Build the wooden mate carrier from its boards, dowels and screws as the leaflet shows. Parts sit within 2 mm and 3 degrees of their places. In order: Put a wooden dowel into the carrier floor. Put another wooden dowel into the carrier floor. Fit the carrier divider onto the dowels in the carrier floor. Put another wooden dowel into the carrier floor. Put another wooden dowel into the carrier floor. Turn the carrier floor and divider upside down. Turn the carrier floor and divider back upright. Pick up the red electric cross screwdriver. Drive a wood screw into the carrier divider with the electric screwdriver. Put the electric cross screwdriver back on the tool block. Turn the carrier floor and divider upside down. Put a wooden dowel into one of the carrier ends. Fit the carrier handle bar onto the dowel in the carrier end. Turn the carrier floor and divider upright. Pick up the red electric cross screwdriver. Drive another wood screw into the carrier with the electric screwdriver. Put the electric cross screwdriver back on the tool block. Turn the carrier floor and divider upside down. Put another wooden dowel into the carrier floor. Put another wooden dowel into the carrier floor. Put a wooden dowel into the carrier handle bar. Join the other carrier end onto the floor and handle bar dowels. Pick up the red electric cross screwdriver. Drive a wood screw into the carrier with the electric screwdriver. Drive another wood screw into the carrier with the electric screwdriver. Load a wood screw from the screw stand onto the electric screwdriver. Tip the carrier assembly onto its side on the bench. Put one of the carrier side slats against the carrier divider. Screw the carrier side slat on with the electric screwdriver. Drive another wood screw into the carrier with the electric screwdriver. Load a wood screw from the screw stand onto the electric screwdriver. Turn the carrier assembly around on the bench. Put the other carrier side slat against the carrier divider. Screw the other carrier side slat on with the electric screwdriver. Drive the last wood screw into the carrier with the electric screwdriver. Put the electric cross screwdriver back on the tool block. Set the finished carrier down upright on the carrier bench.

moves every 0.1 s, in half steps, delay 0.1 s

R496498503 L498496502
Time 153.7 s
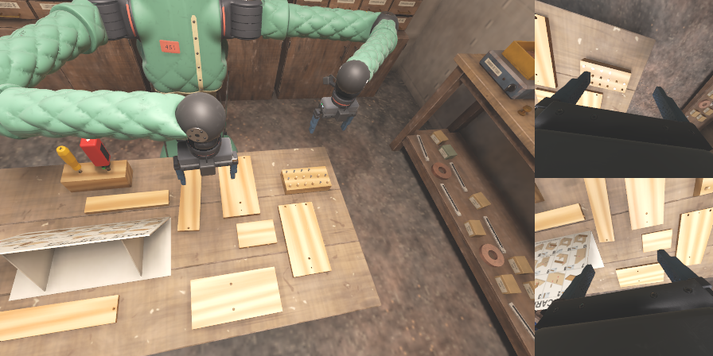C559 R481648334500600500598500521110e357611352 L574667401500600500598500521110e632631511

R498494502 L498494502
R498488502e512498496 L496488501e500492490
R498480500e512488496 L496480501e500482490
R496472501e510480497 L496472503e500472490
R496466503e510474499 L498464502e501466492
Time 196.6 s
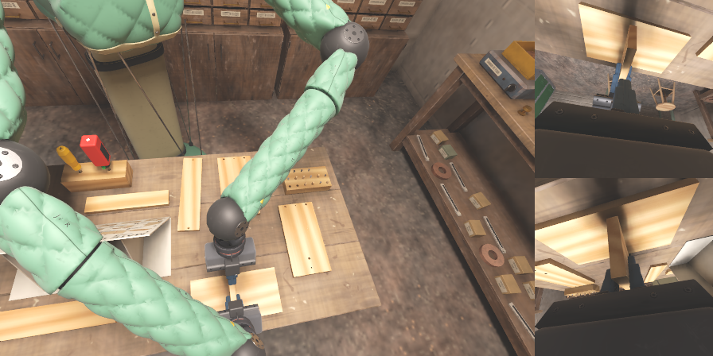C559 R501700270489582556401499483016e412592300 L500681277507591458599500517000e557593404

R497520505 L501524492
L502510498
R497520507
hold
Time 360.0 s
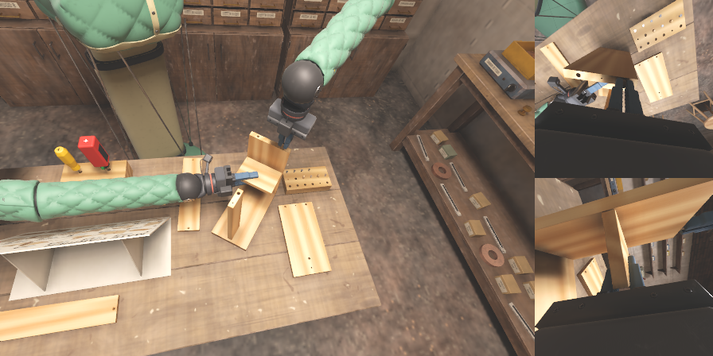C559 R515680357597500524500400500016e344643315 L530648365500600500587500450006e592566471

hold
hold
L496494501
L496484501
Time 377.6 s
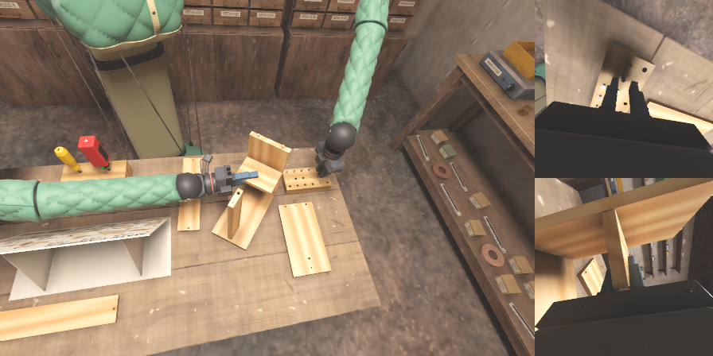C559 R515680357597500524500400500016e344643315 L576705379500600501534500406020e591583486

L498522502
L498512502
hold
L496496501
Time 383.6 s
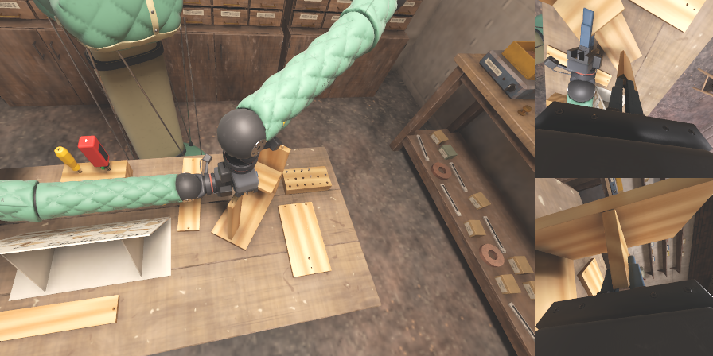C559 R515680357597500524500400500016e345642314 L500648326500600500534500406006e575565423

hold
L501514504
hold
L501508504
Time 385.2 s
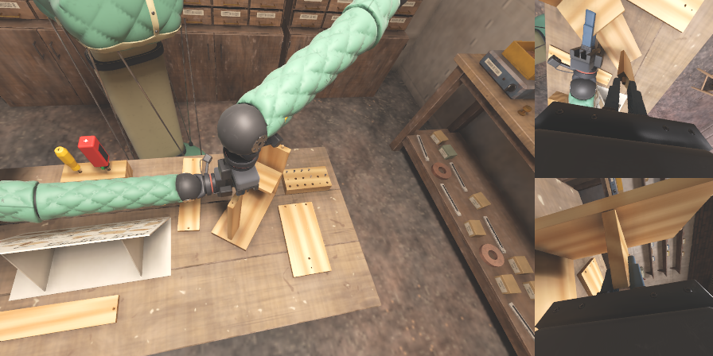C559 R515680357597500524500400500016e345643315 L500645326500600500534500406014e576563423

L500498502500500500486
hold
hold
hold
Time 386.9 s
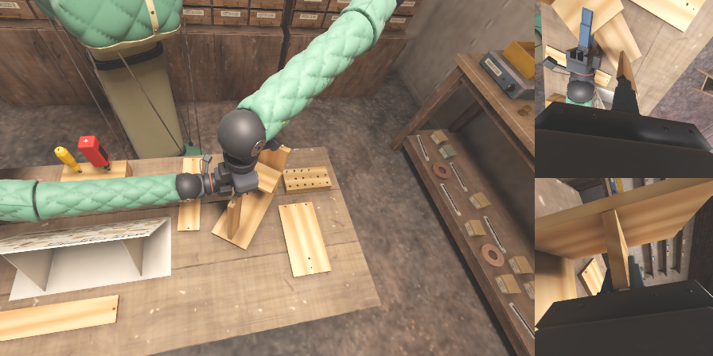C559 R515680357597500524500400500016e345642314 L500648326501600500534499406000e575565423

hold
hold
hold
R500498500500500500524
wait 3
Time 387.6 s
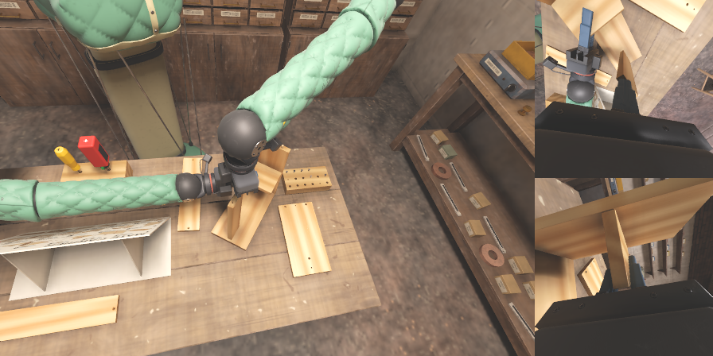C559 R515680357597500524500400500038e345642314 L500648326500600500534500406000e575565422

L499538504
R486498498 L499508504
R469498495 L497470505500500500540
R438498489 L496434515
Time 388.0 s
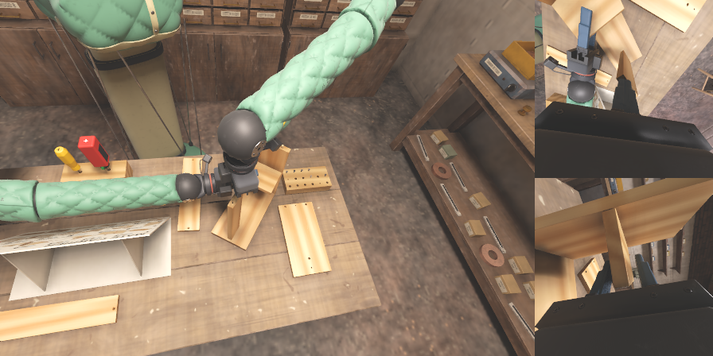C559 R513681356597500524500400500040e342642313 L500648326500600500534500406000e575564423

R411494487500500500500 L492408529498502498500e508452515
R386496481499500506500 L485422547491508491500
R377498476496498515500 L478446556481514481500
R380504471492494529500 L476478554465524469500
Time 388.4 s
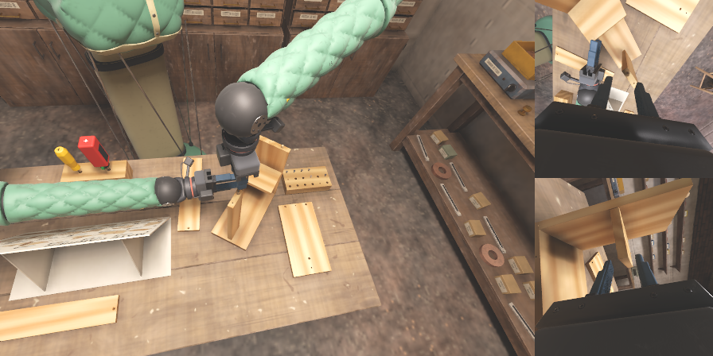C559 R494680351597503524503400500040e324631310 L498633331504600496531495405040e578554428

R390508468490492544500 L476492544452530461500
R400510467488494552500 L477504538445530458500
R404510470486494555500 L476506532439526461500e497498496
R405510472484494557500 L473510532438522465500e497512490
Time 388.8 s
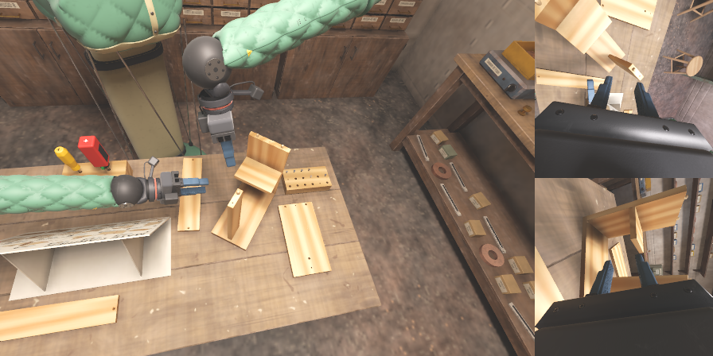C559 R471682345590534527533406508040e307610306 L493632340527588460505457410040e579551430

R409508475484496557500 L473506532439520471500e494532489
R410508477485496559500 L471512533440516475500e498564488
R409504473483498561500 L469510533438514479500e494576487
R411506471483498563500 L467518535437512483500e490594485
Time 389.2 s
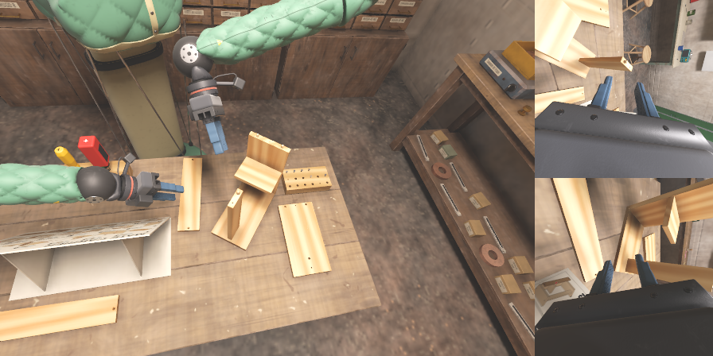C559 R452684338569569523566427519040e301593303 L487634346534556424483424437040e578561428

R406504468482500565500 L465520538435510487500e483604484
R408502469481500563500 L464526542434504492500e474616478
R408502469479502564500 L459538551433498498500e461630469
R417500472480504556500 L459548553438494503500e453632469
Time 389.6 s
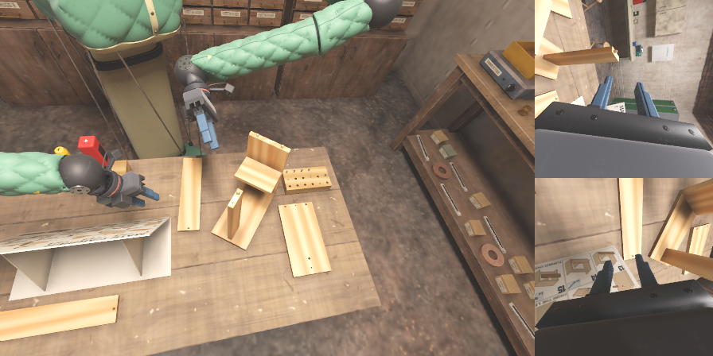C559 R432685332533594512590465525040e301584300 L480639354533513406473406477040e573584423

R442496480486504539500 L470546545456490507500
R462496488492502526500 L479542537471486506500
R470496490493502519500 L483538533477486508500e472598514
R473498492494502517500 L484542531481484509500e478624554
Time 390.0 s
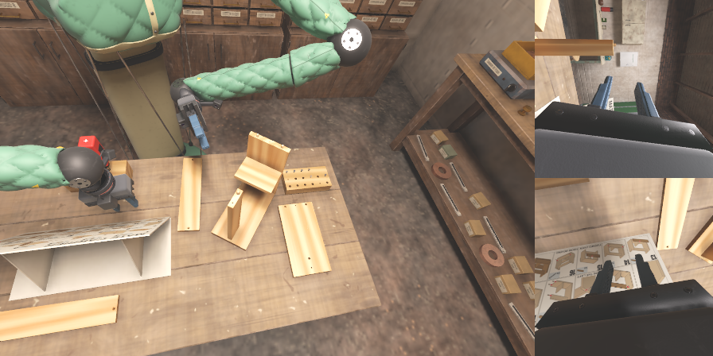C559 R421685328509600503596491525040e303581299 L474648362540488409478402504040e565606422

R479498495496500513500 L492544529487480510500e479640586
R486496498 L498548529494474511500e473644601
R488498498499500504500 L500548526496474513500e463634601
R488498498 L500550524496474513500e452628600
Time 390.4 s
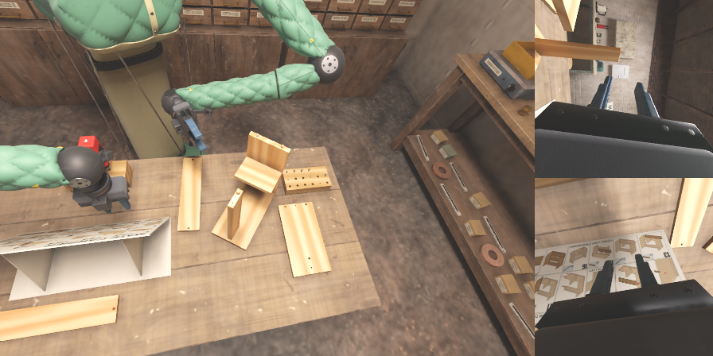C559 R416685326502600501597498525040e302581299 L472657367554485417485401508040e559635440

R492498499498500502500 L509554517500470512500e446618601
R496498501 L520560511504466514500e437612603
L529560508506464513500e430602600
L552562496506464513500e432588599
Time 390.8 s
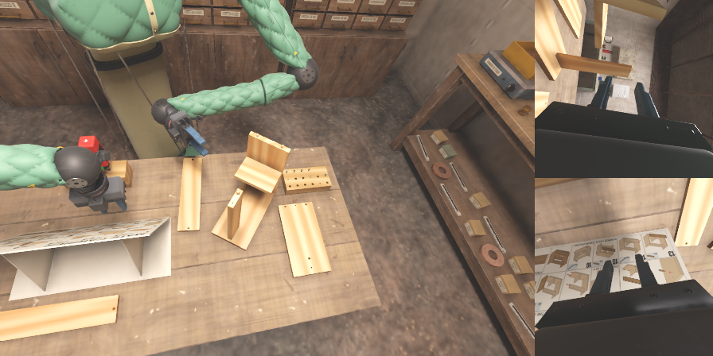C559 R415685326500600500597500525040e302580299 L475669370573491432493400505040e546659461

L578558478506466511500e439572592
L590542466505476507500e451552580
L583522461505488503500e467534562
L562506468502496502500e476520544
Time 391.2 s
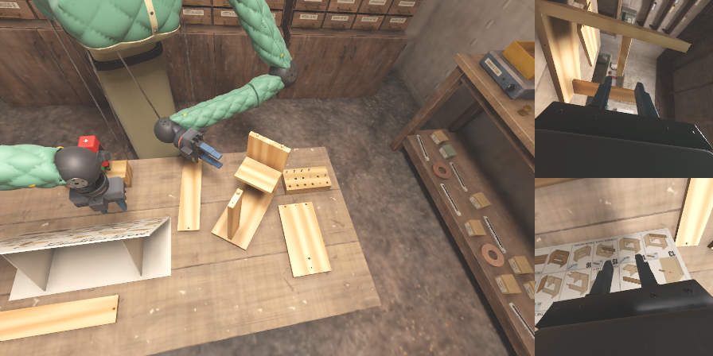C559 R415685326500600500597500525040e302580299 L490679365586499448499400500040e536670478

L543500475e477518534
L520496487e485512518
L507496495
hold
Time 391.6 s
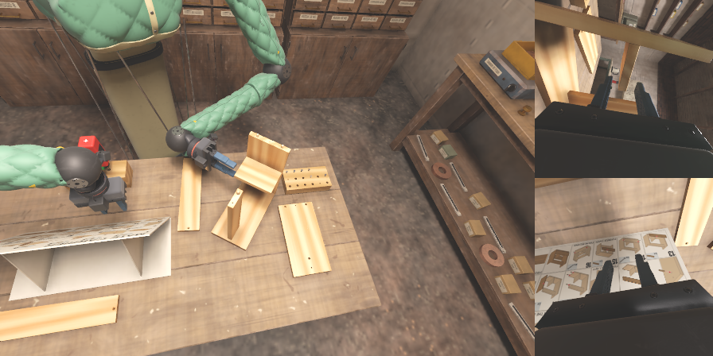C559 R415685326500600500597500525040e302580299 L497680361586500449499400500040e532673484

hold
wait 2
R503498504
hold
R503496504
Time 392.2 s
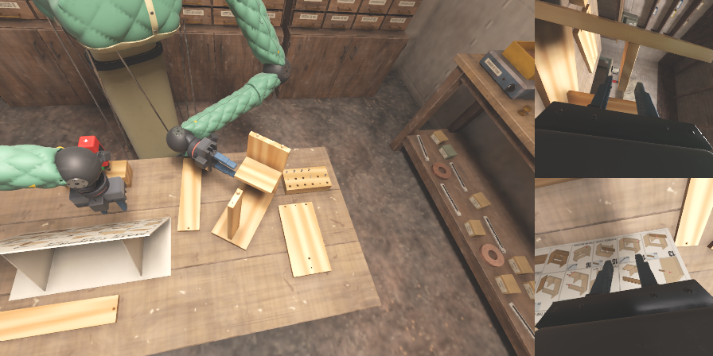C559 R415685326500600500597500525040e302581299 L497680361586500449499400500040e532673484

R501496504
hold
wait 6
L503498504
hold
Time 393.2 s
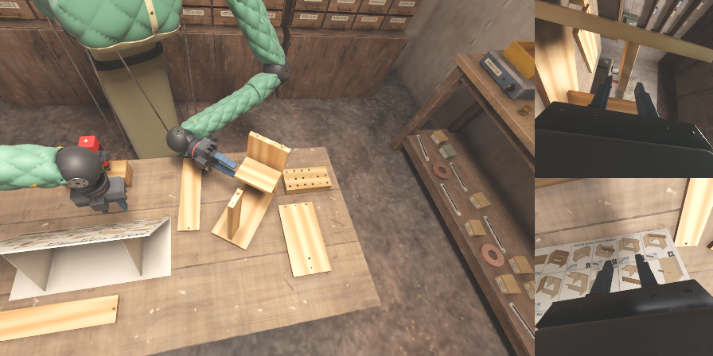C559 R415685326500600500597500525040e302581299 L497680361586500449499400500040e533673484

L501498504
hold
hold
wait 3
L521498491e486510512
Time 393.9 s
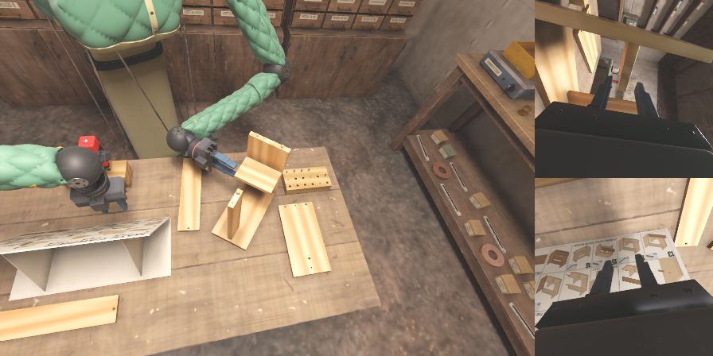C559 R415685326500600500597500525040e302581299 L497680361586500449499400500040e533673484

L543498479e488510516
L555498474498500502500
L554494472
L550498472
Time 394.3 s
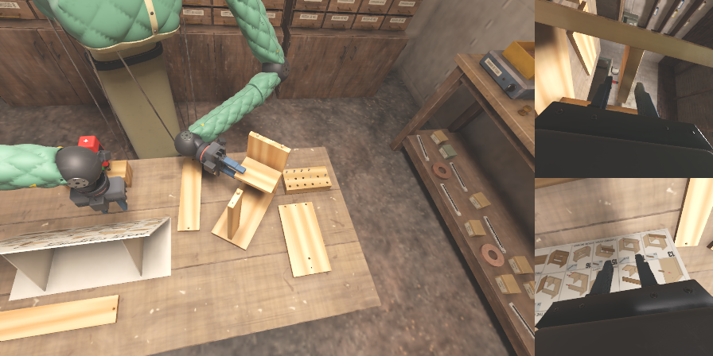C559 R415685326500600500597500525040e302581299 L507680355586500449500400500040e532673486

L548498472
L532498485
hold
hold
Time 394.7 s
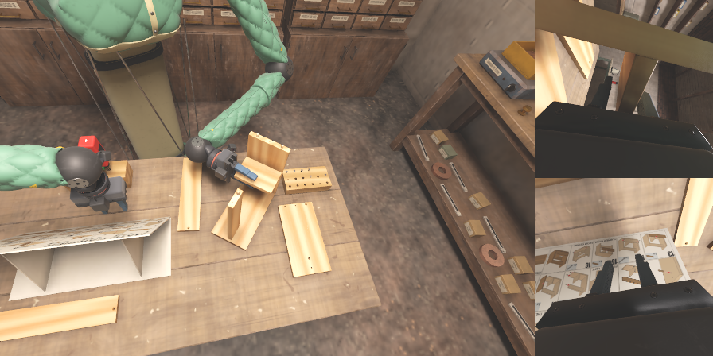C559 R415685326500600500597500525040e302581299 L514680351586500449500400500040e535671485

hold
L500498502500500500460
hold
hold
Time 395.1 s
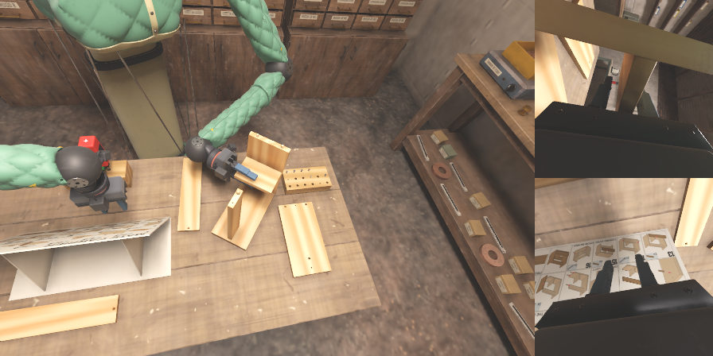C559 R415685326500600500597500525040e302581299 L514680351586500449500400500034e535671485

hold
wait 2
L501494504
L501482504
L500464502e510490488
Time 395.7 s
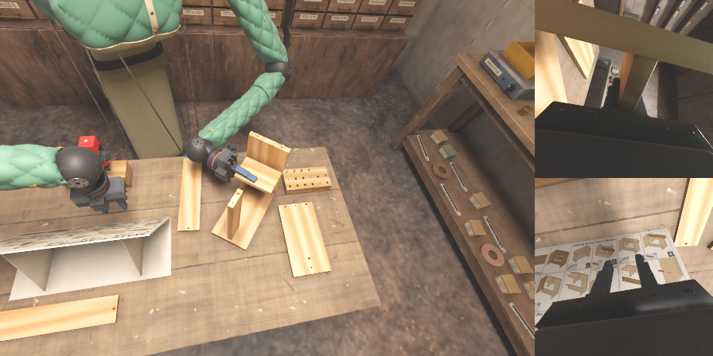C559 R415685326500600500597500525040e302581299 L514680351586500449500400500016e535671485

L504444497492508503500e523482492
L509436495483516507500e535474505
L519442489472530514500e550464525
L526452482463542524500e563450541
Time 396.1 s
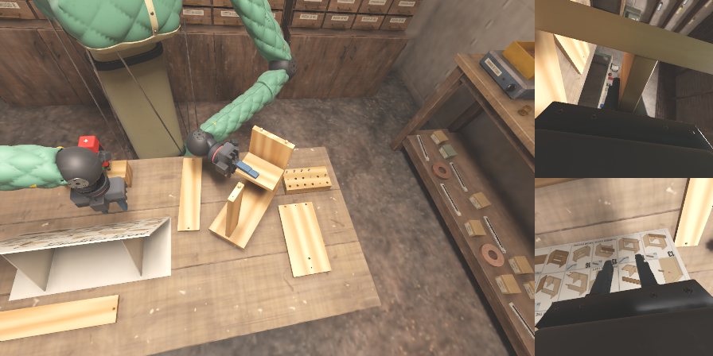C559 R415685326500600500597500525040e302581299 L515670350582501443505400506016e542666488

L531468479462548532500e566444551
L533478479465548538500e564440551
R500498502 L533482479470548543500e560438548
L532484481475546546500e555438544
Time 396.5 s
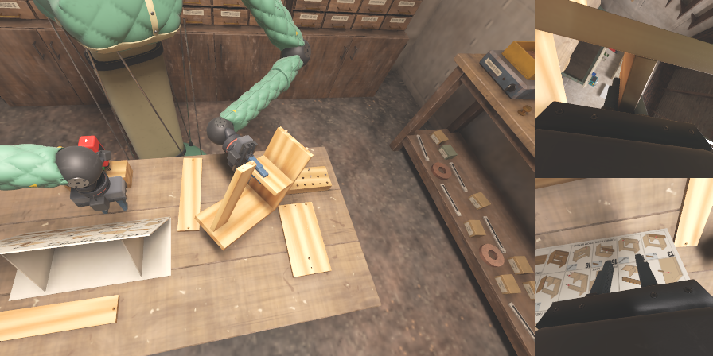C559 R415685326500600500597500525040e302581299 L521665345557501418536410524016e555654500

L530490481481544549500e548442539
L532492483486544553500e542446534
L532492483492542556500e537450531
L532494485496540557500e528458524
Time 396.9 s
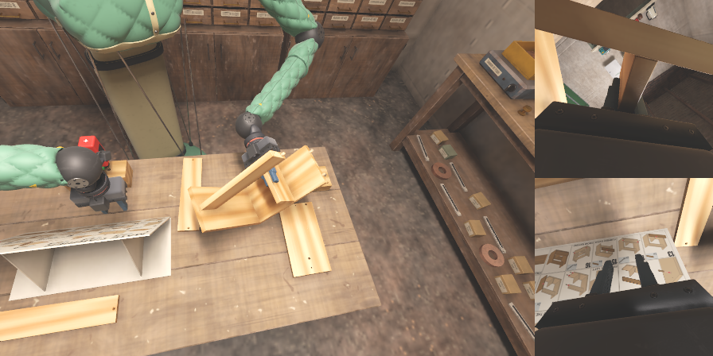C559 R415685326500600500597500525040e302581299 L526664341526506404572433516016e564642509

L530496485501538561500e522464515
L532498487505536562500
L530498487511532561500
L528496488515532560500
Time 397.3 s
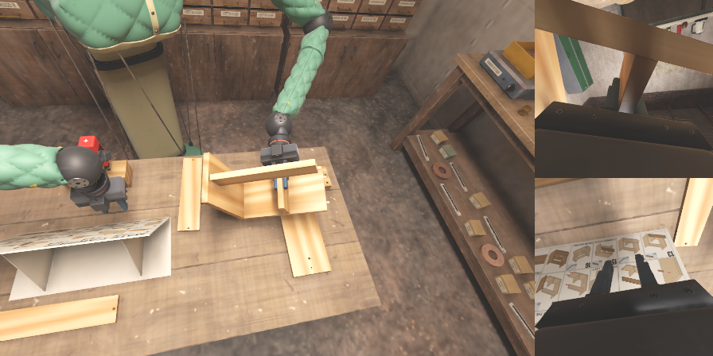C559 R415685326500600500597500525040e302581299 L532665338495513401595469491016e569635512

L530496487519532562500
L528498488521530562500
L528496488525530561500
L529498490529530558500e537444438
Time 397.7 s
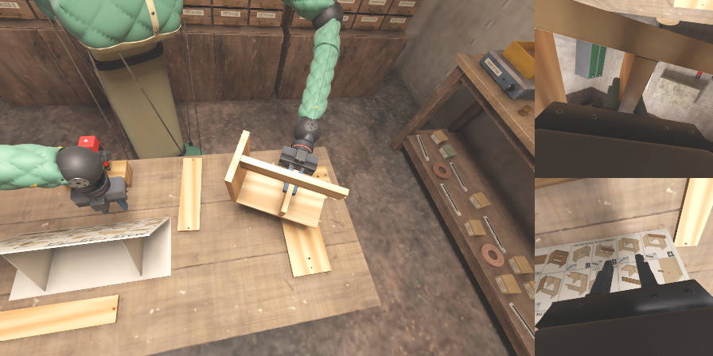C559 R415685326500600500597500525040e302581299 L538665335465517408593514467016e577623506

L531496491533528558500
L527500494537528555500
L529498492538528553500
L529498492540530553500
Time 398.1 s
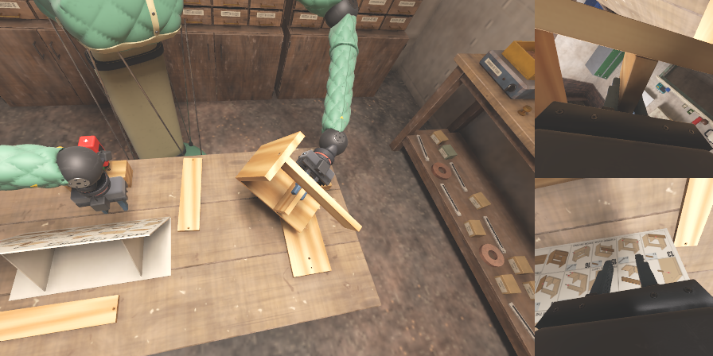C559 R415685326500600500597500525040e302581299 L544666333439518423570557457016e583613494

L527500492542530550500
L527502492543530546500
L527504492545532544500
L525506494547534542500
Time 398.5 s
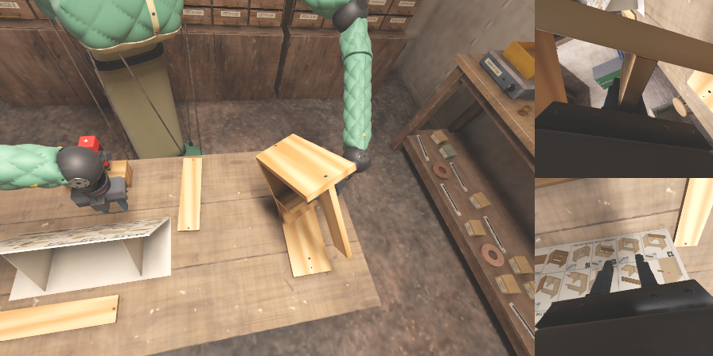C559 R415685326500600500597500525040e302581299 L550668332418512444535588468016e583609476

L525512494546534540500
L523518494544532534500
L518532495534526525500
L510542499522518515500
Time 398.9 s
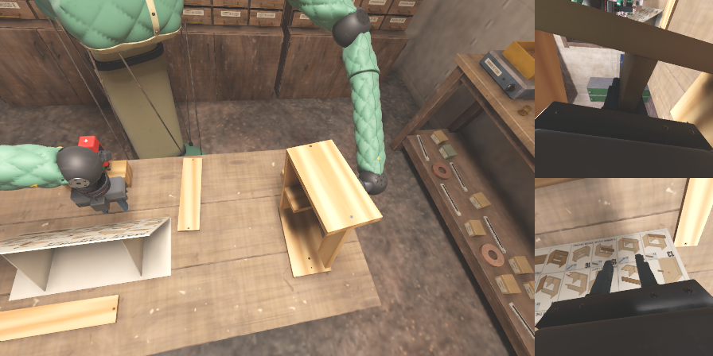C559 R415685326500600500597500525040e302581299 L555672331405502468504600493016e578612456

L502540502511510506500
L500528502
L498514502
hold
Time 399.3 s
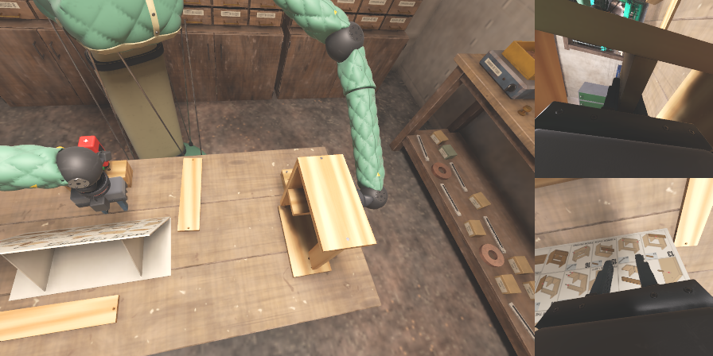C559 R415685326500600500597500525040e302580300 L556680330403500474500600500016e575615450

L498496502
hold
hold
L500494502498500502500
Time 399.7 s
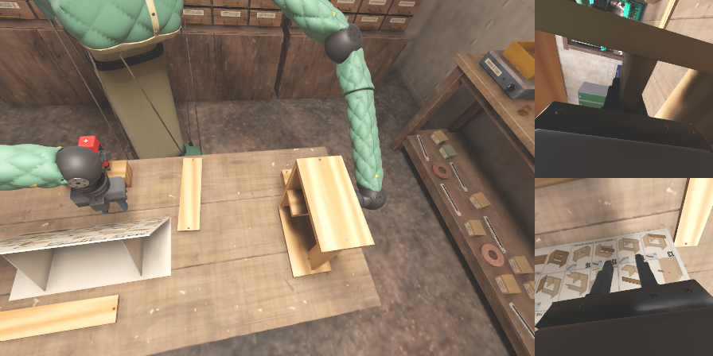C559 R415685326500600500597500525040e302581300 L556681330403500474500600500016e575616450

hold
hold
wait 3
L498492502
hold
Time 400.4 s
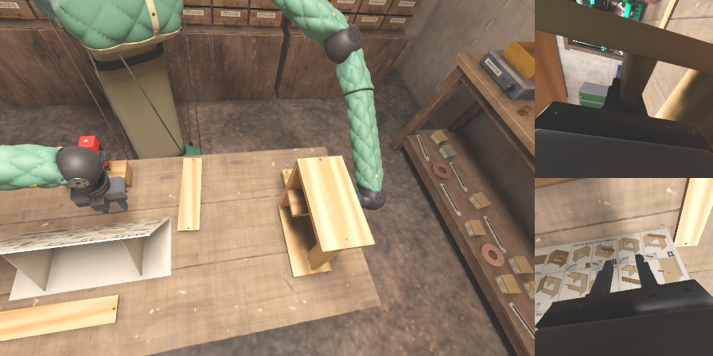C559 R415685326500600500597500525040e302581300 L556681330403500474500600500016e574616450

hold
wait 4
L498498502
L498502502
L498506502
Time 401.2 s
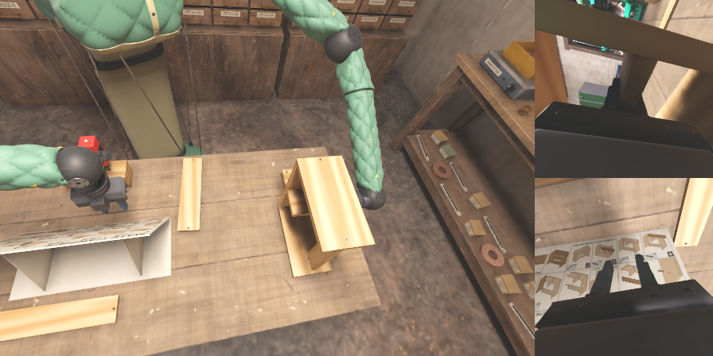C559 R415685326500600500597500525040e302581300 L556681330403500474500600500016e574616449

L500506502498498502500
L500506502
L500508502
L498510502
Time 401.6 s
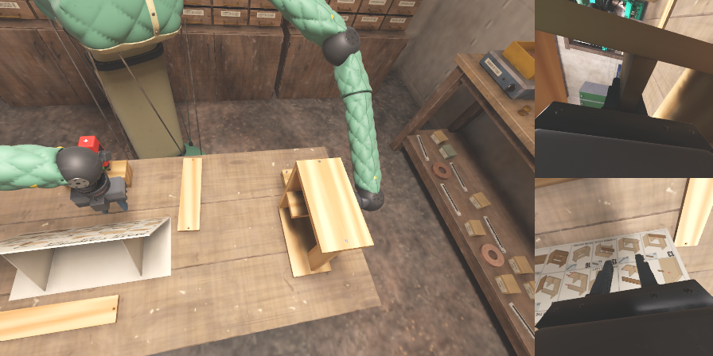C559 R415685326500600500597500525040e302581300 L556683330404499474499600499016e573618448

L496510503
hold
hold
L499504504
